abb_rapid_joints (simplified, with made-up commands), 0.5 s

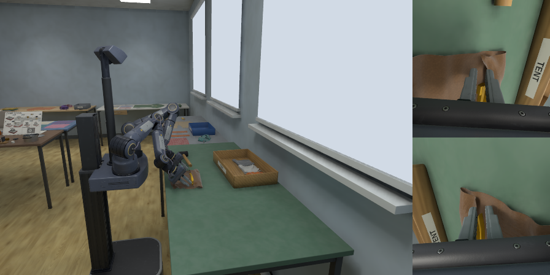R joints -58 93 -58 138 -10 -61 -27, 426 -167 29, 72 1 -70, -70 -1 -72, 13. L joints 0 66 21 130 -145 72 53, 435 74 29, 71 1 -70, 70 0 71, 13. Torso joints 596. Base. Camera 260 -1587 688, 19 95 -25, 98 -19 0
T_ROB_R: MoveAbsJ [-57.9,92.7,-57.9,137.8,-10.3,-61.0,-27.3], v10, fine, tool0;
T_ROB_R: g_MoveTo 12.6;
T_ROB_L: MoveAbsJ [0.1,66.1,20.7,130.5,-145.1,71.6,53.4], v10, fine, tool0;
T_ROB_L: g_MoveTo 12.5;
Set_torso [595.9];
Set_base [0.0,0.0,0.0];

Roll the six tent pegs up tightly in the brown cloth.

T_ROB_R: MoveAbsJ [-58.3,92.3,-57.8,139.0,-10.3,-61.6,-27.5], v20, fine, tool0;
T_ROB_L: MoveAbsJ [-0.2,65.9,21.0,131.4,-144.7,72.3,53.8], v20, fine, tool0;
